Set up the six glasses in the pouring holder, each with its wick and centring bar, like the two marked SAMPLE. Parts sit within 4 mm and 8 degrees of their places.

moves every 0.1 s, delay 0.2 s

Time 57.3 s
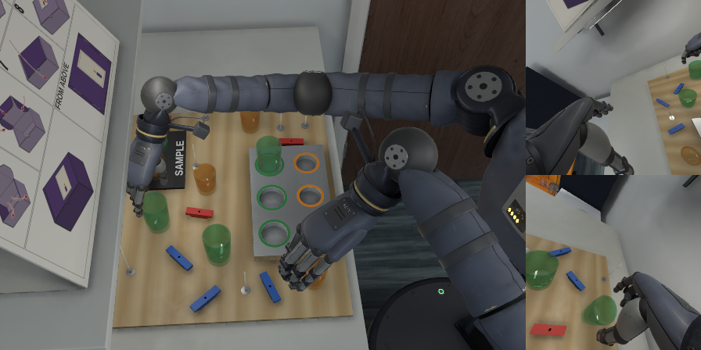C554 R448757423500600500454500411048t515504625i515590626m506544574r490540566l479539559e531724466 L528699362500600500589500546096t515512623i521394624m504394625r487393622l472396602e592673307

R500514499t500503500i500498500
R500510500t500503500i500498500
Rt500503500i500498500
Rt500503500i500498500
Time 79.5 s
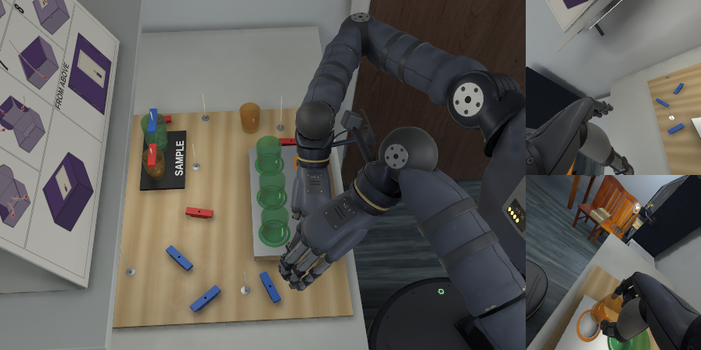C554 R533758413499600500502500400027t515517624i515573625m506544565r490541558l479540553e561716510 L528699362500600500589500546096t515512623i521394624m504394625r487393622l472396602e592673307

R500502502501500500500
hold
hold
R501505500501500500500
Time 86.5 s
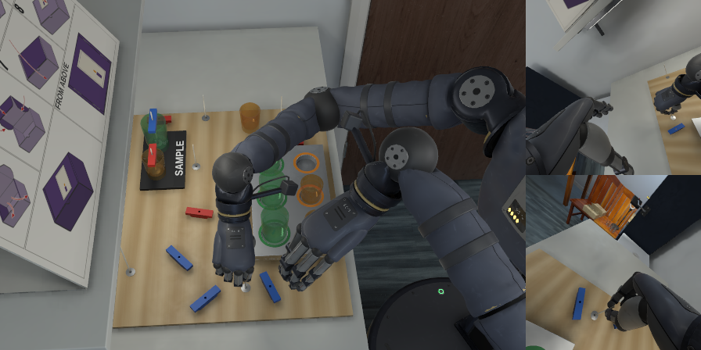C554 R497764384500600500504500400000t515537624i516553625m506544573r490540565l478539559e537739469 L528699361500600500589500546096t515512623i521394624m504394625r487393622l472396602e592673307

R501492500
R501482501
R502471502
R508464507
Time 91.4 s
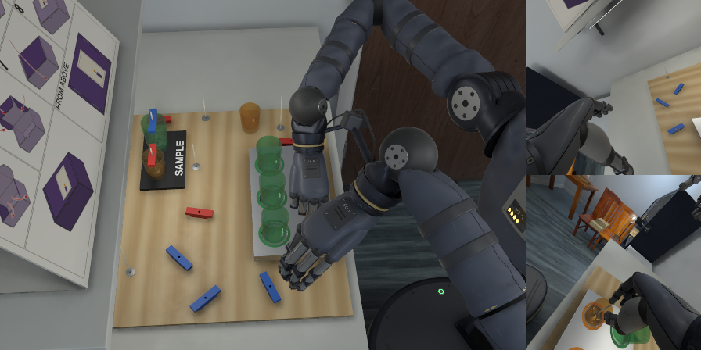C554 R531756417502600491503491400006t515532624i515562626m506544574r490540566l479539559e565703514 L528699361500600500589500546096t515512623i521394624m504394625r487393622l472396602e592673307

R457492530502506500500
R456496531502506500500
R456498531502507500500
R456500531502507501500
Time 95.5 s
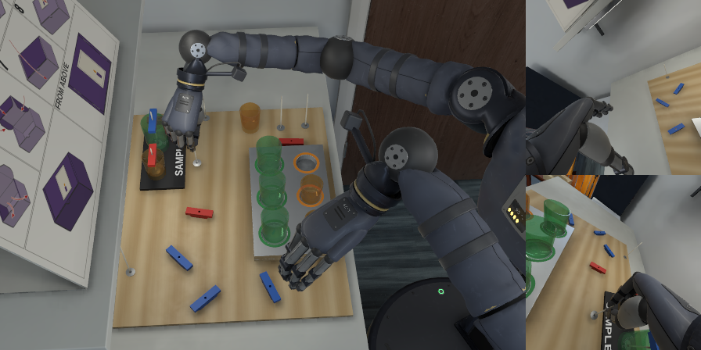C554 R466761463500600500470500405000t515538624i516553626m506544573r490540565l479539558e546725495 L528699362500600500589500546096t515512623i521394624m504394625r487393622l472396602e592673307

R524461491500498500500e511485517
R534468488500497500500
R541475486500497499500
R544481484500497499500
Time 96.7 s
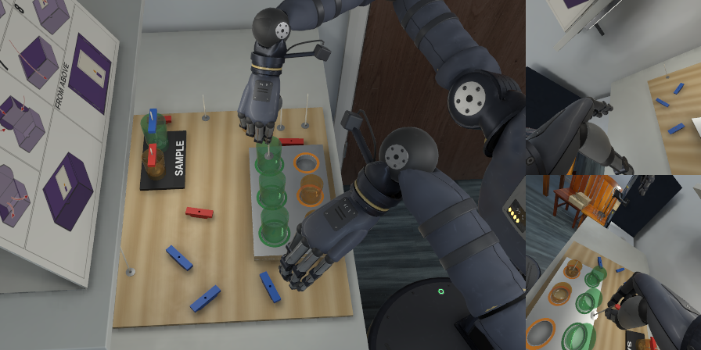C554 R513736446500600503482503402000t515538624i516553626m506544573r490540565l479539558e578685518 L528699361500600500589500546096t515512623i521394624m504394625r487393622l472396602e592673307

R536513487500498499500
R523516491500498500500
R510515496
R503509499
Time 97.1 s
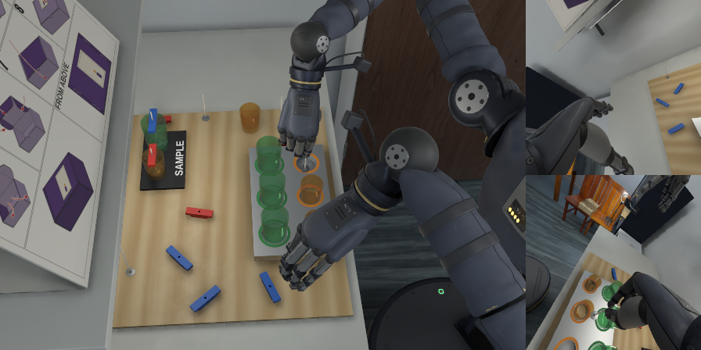C554 R530740439500600503486503401000t515538624i516553626m506544573r490540565l479539558e585679519 L528699361500600500589500546096t515512623i521394624m504394625r487393622l472396602e592673307

hold
hold
hold
R500508500497500500500
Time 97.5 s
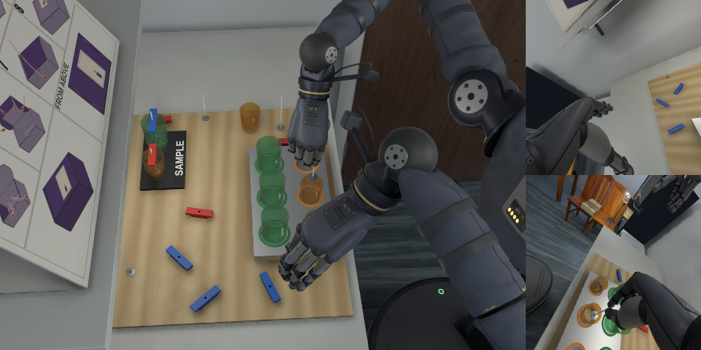C554 R532743439500600503487503401000t515538624i516553626m506544573r490540565l479539558e585679519 L528700362500600500589500546096t515512623i521394624m504394625r487393622l472396602e592673307

R500518500494500501500
R500526500494500502500
R500531501495500502500
R501528500497500501500
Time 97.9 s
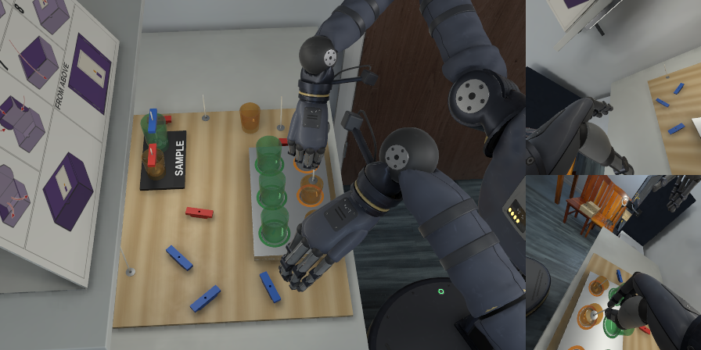C554 R532748439499600497487497401000t515538624i516553626m506544573r490540565l479539558e585681519 L528699361500600500589500546096t515512623i521394624m504394625r487393622l472396602e592673307

R500521499
R500515499
R500509500
R501504500
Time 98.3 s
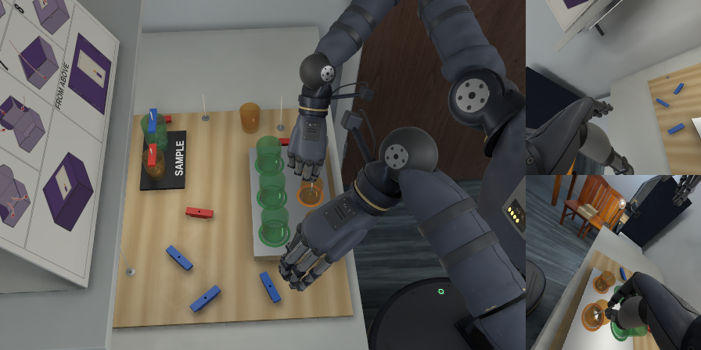C554 R532759439498600494487493401000t515538624i516553626m506544573r490540565l479539558e583684519 L528699362500600500589500546096t515512623i521394624m504394625r487393622l472396602e592673307

hold
hold
hold
Rt500501500i500499500
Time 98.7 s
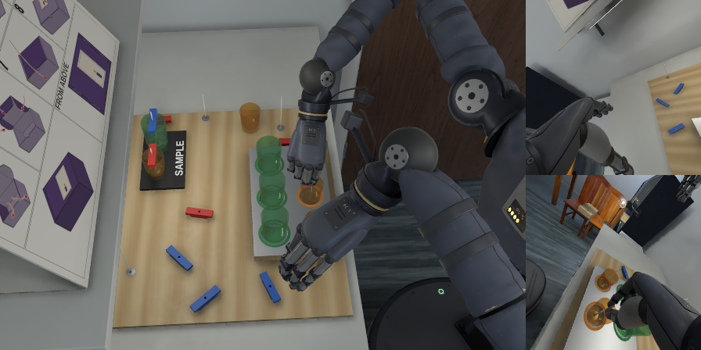C554 R532761439498600494487493401000t515538624i516553626m506544573r490540565l479539558e582684519 L528699361500600500589500546096t515512623i521394624m504394625r487393622l472396602e592673307

Rt500501500i500500501
Rt500498500i500501500
Rt500497500i500503500
Rt500495500i499504499
R500500500t500494500i499508500
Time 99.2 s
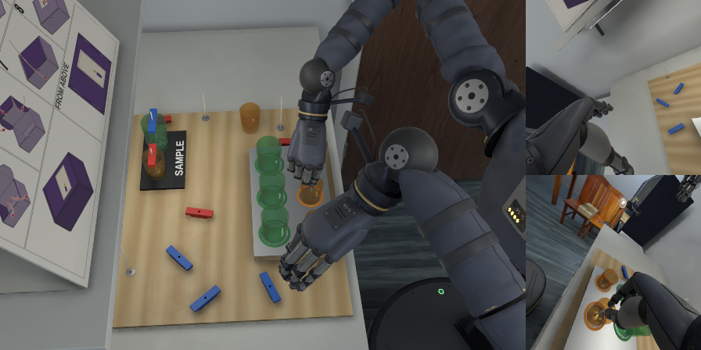C554 R532761439498600494487494401000t515537624i516555626m506544573r490540565l479539558e583684519 L528699362500600500589500546096t515512623i521394624m504394625r487393622l472396602e592673307

Rt500496500m500500501r500500501l500500501
hold
hold
hold
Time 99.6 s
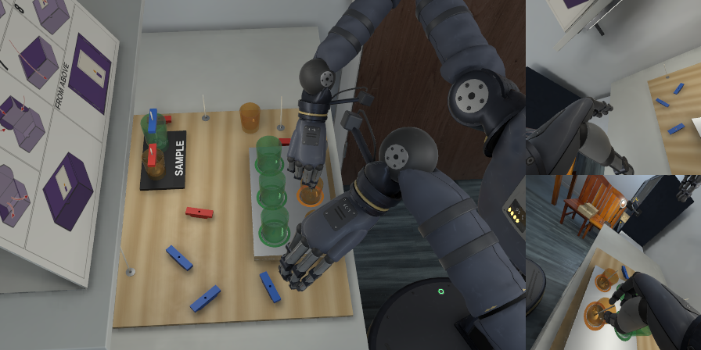C554 R532761439498600494487494401006t515532624i515562626m506544574r490540565l479539559e583684519 L528699362500600500589500546096t515512623i521394624m504394625r487393622l472396602e592673307

R500495500
R500487500
R496476498500501500500
R490465495500503500500
R479462490500507500500e492499497
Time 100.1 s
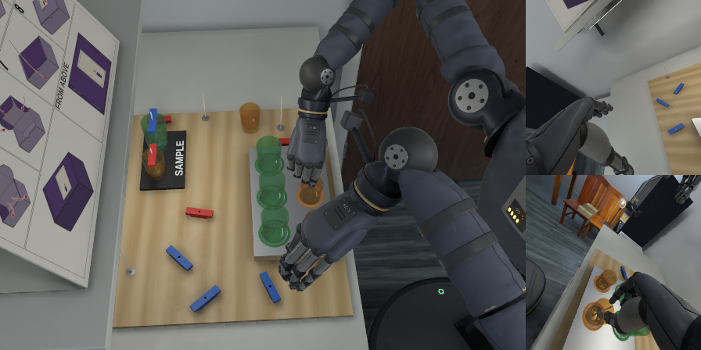C554 R531757439498600494487494401006t515532624i515562626m506544574r490540566l479539559e584683519 L528699362500600500589500546096t515512623i521394624m504394625r487393622l472396602e592673307

R468467485501510499500
R460476481501512499500
R455484478501514500500
R455491479500514500500
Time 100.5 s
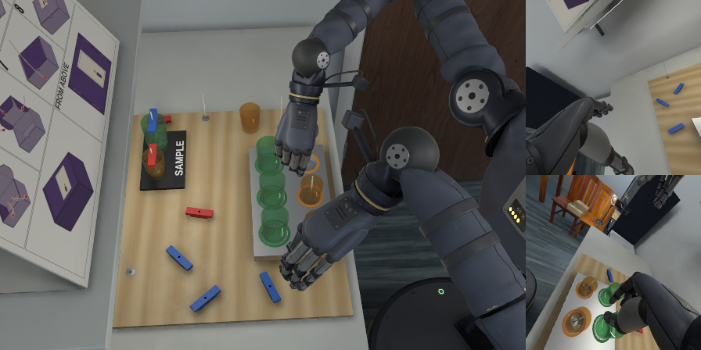C554 R521742434498600495476495403006t515532624i515562626m506544574r490540566l479539559e576687518 L528699362500600500589500546096t515512623i521394624m504394625r487393622l472396602e592673307

R456496481500515500500e455579474
R456499481500515500500
R455501478501514500500
R454503476502514500500
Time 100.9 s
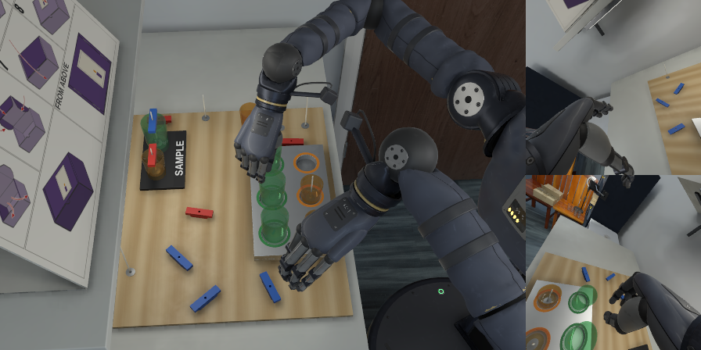C554 R502739425498600495455495411006t515532624i515562626m506544574r490540566l479539559e556717507 L528700362500600500589500546096t515512623i521394624m504394625r487393622l472396602e592673307

R453503476502515501500
R452503476501515501500
R452504477501515500500
R452504477501515500500
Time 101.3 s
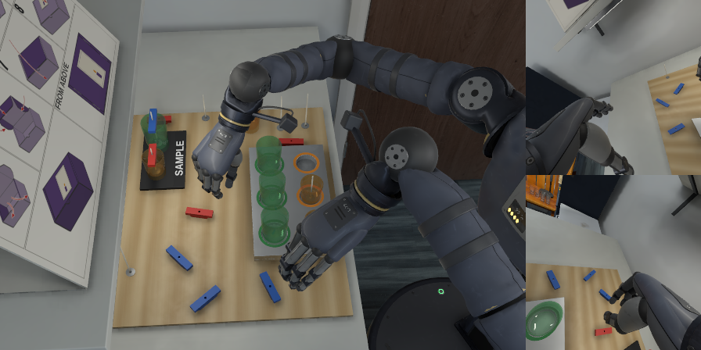C554 R481740416499600497436497423006t515532624i515562626m506544574r490540566l479539559e542727488 L528699361500600500589500546096t515512623i521394624m504394625r487393622l472396602e592673307

R452504477501515501500
R452505477502515501500
R452506478502515501500
R453507478501514501500
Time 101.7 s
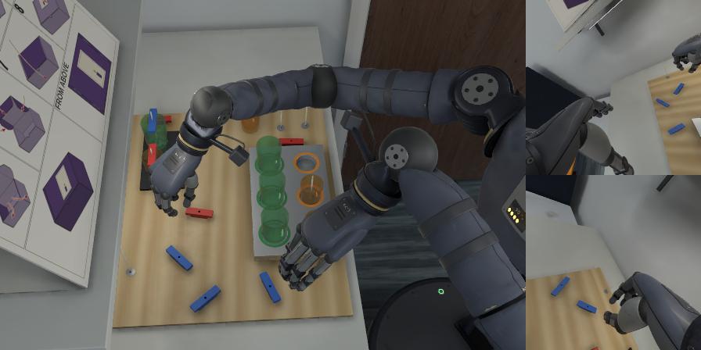C554 R461743406500600498421499439006t515532624i515562626m506544574r490540566l479539559e532727468 L528699362500600500589500546096t515512623i521394624m504394625r487393622l472396602e592673307

R456509480501513501500
R462511483501511502500
R475512489501508502500
R486510495
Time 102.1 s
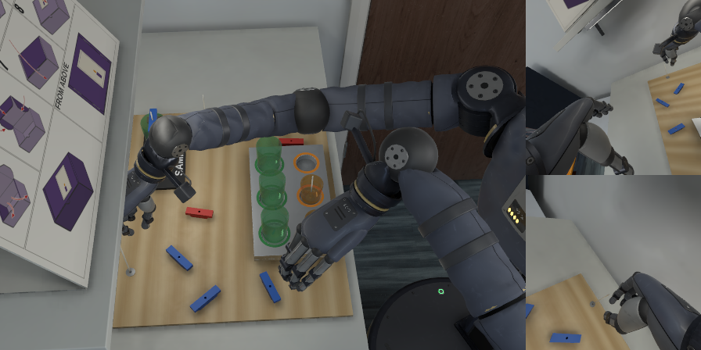C554 R442747397502600500410501457006t515532624i515562626m506544574r490540566l479539559e527721446 L528700361500600500589500546096t515512623i521394624m504394625r487393622l472396602e592673307

R494505499500501502500
hold
hold
hold
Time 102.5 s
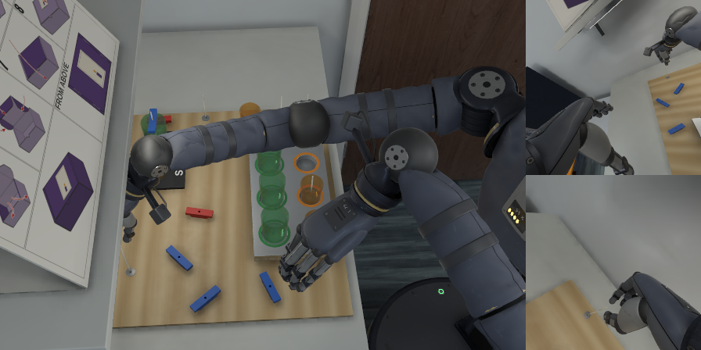C554 R436751394501600500408500462006t515532624i515562626m506544574r490540566l479539559e526720442 L528699362500600500589500546096t515512623i521394624m504394625r487393622l472396602e592673307

hold
R500506499
R499513499
R500515498
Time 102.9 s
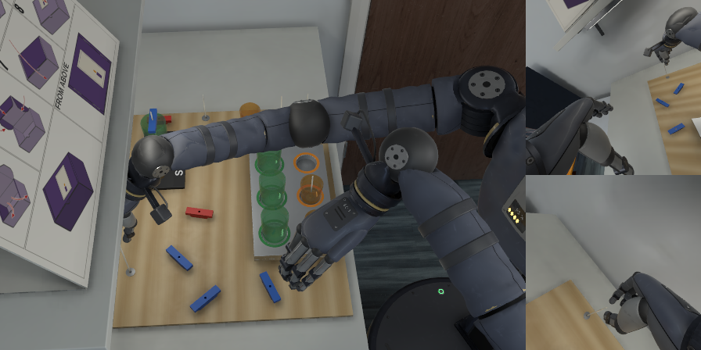C554 R436751394500600500408500462006t515532624i515562626m506544574r490540566l479539559e526720442 L528699361500600500589500546096t515512623i521394624m504394625r487393622l472396602e592673307

R500513499
R500507499
hold
hold
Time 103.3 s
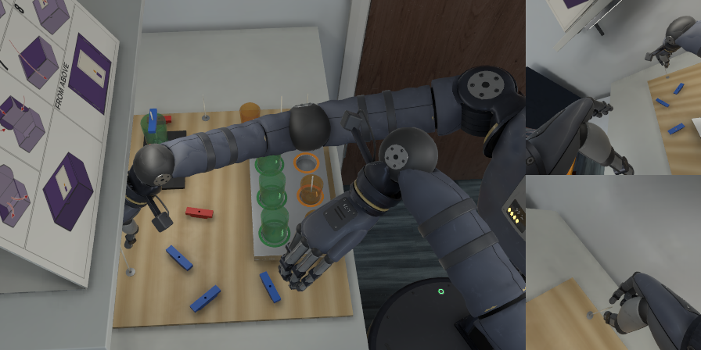C554 R436757394500600500408500462006t515532624i515562626m506544574r490540566l479539559e527722442 L528700361500600500589500546096t515512623i521394624m504394625r487393622l472396602e592673307

hold
hold
R501500501
R501501501
hold
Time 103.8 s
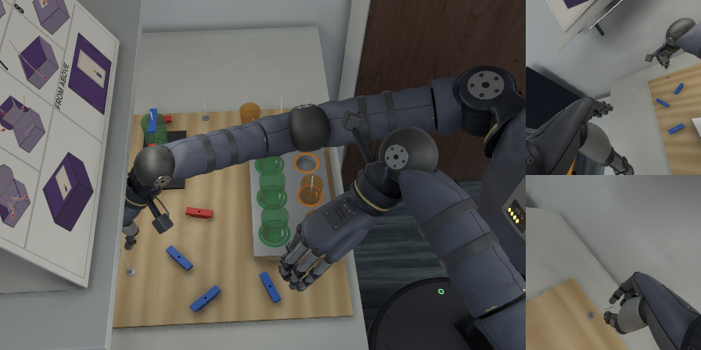C554 R436757394500600500408500462006t515532624i515562626m506544574r490540566l479539559e527723442 L528699361500600500589500546096t515512623i521394624m504394625r487393622l472396602e592673307

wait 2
Rt500506500i501494500
hold
Rt500506500i501493500
Rt500505500i500493500
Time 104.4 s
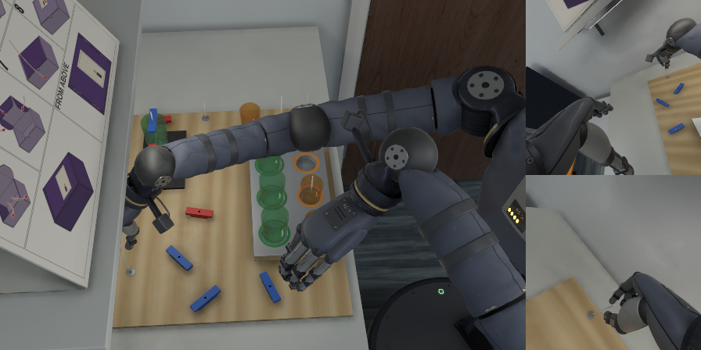C554 R436757394500600500408500462003t515534625i516560626m506544574r490540566l479539559e527723442 L528699361500600500589500546096t515512623i521394624m504394625r487393622l472396602e592673307

Rt500505500i500494499
Rt500505500
Rt500501499i500498499
Rm500500499r500500499l500500499
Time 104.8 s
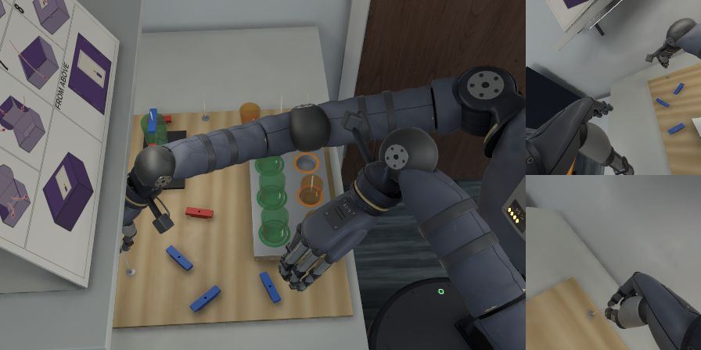C554 R436757394500600500408500462000t515539625i516554626m506544574r490540566l479539559e527723442 L528699361500600500589500546096t515512623i521394624m504394625r487393622l472396602e592673307

hold
Rm500500498
hold
hold
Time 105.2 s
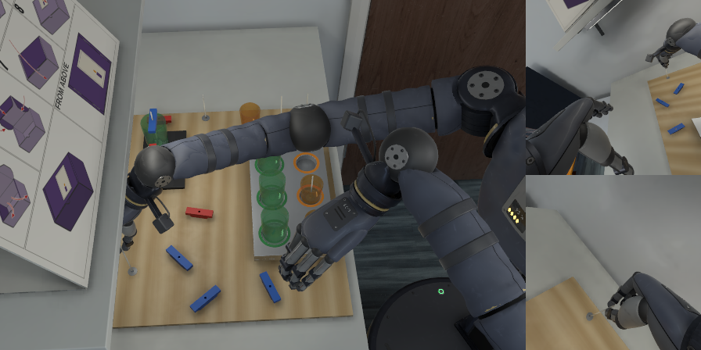C554 R436757394500600500408500462000t515538624i516554626m507544573r490540565l478539559e527723442 L528699362500600500589500546096t515512623i521394624m504394625r487393622l472396602e592673307

R500493501
R501485501
R506476503
R513470507
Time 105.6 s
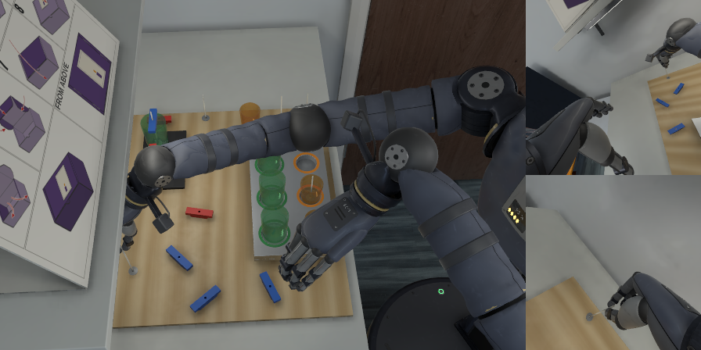C554 R436755394500600500408500462000t515538624i516554626m507544572r490540565l478539558e527722443 L528700361500600500589500546096t515512623i521394624m504394625r487393622l472396602e592673307

R525470516500498500500e502501534
R537474522500497499500e507506546
R544479526500497499500
R546482527500497499500
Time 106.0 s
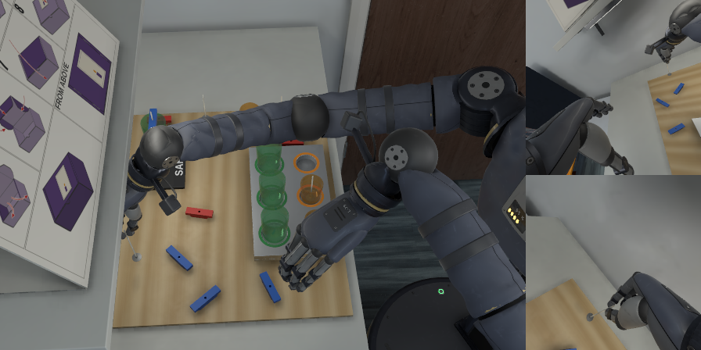C554 R444743399499600500408499460000t515538624i516554626m507544572r490540565l478539558e528722456 L528699361500600500589500546096t515512623i521394624m504394625r487393622l472396602e592673307

R547484527500497499500
R547486527500497499500
R547487527500496499500
R547488528500496498500
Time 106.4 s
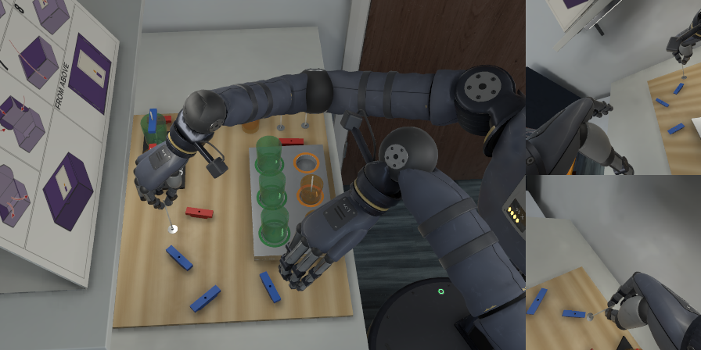C554 R464736410499600500410499457000t515538624i516554626m507544572r490540565l478539558e535725476 L528700362500600500589500546096t515512623i521394624m504394625r487393622l472396602e592673307

R547489528500497498500e524489543
R548490527500497499500
R548490528500496499500
R547491528500496499500
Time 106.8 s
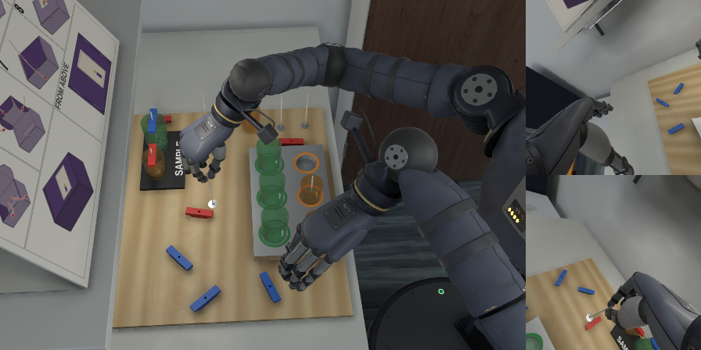C554 R484731422499600500412500452000t515538624i516554626m507544572r490540565l478539558e545721495 L528700362500600500589500546096t515512623i521394624m504394625r487393622l472396602e592673307

R544494526500497499500
R540498522500497498500
R530503516e548440528
R519507510499499499500
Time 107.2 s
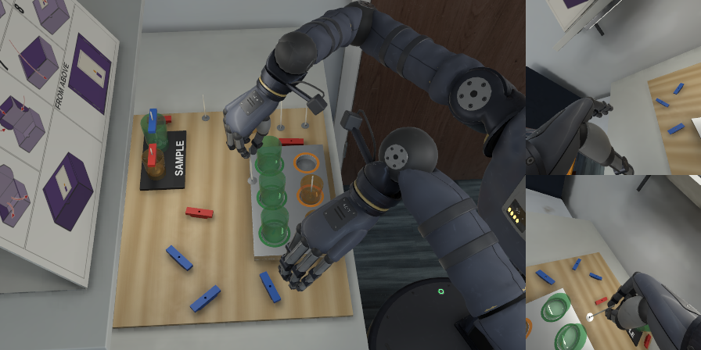C554 R503728434499600501415500448000t515538624i516554626m507544572r490540565l478539558e565703514 L528699362500600500589500546096t515512623i521394624m504394625r487393622l472396602e592673307

R508506505
R502503502
hold
hold
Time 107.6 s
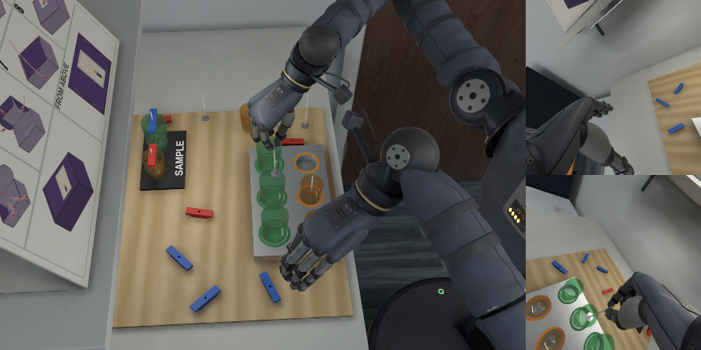C554 R510730438501600500415501447000t515538624i516554626m507544572r490540565l478539558e575691518 L528699361500600500589500546096t515512623i521394624m504394625r487393622l472396602e592673307

R500507499499500502500
R500516499498500503500
R500525499498500503500
R499531499498500503500
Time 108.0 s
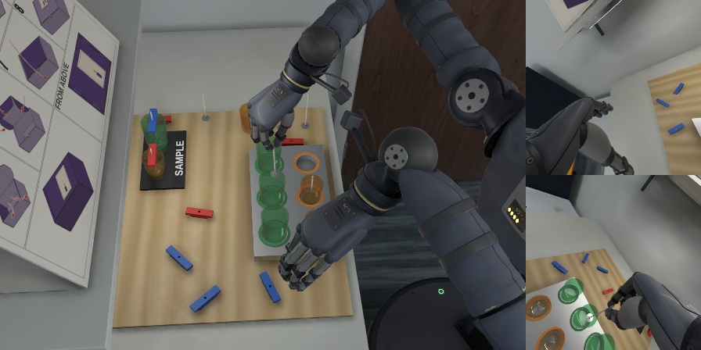C554 R510732438499600499415499447000t515538624i516554626m507544572r490540565l478539558e577689518 L528699361500600500589500546096t515512623i521394624m504394625r487393622l472396602e592673307

R500533499
R500532500
R500526500
R500519500
